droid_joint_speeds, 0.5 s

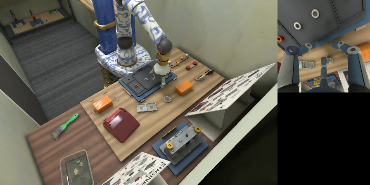R joints 35 11 35 115 -8 57 -27, 434 -19 845, -2 0 -100, 85 52 -1, 52, tips 0 -34 147, 29 17 147, -30 17 147. Torso joints 363. Base. Camera 878 -521 1574, -49 37 -79, 63 78 -2

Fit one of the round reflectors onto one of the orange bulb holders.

[-0.29, 0.53, -0.27, -0.61, -0.21, 0.12, 1.00, 0.63, 0.000, 0.000, 0.000, 0.000, 0.000, 0.000, 0.000, 0.000, 0.000, 0.000, 0.000, 0.000, 0.000]
